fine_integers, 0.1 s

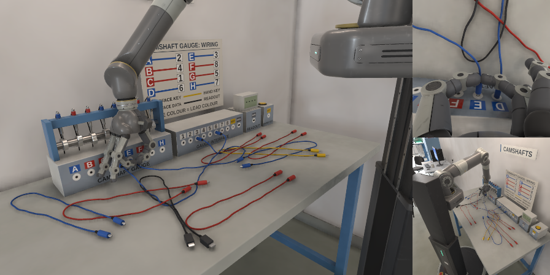R 660 -13 900, -6 7 -100, 48 88 3, 0, tips 0 -13 159, 30 94 176, 0 8 161, -30 103 173. Base. Camera 230 698 1255, 25 -91 -33, -97 -25 -4
66019,-1319,89996,-7626,-29683,-802,0,0,-1291,15866,3034,9395,17603,0,761,16070,-3035,10326,17326,0,0,0

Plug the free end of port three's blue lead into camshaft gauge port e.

66415,-1403,90148,-7652,-29898,-724,0,0,-495,15377,3034,9400,17597,0,-460,15342,-3034,10742,17047,4,0,0
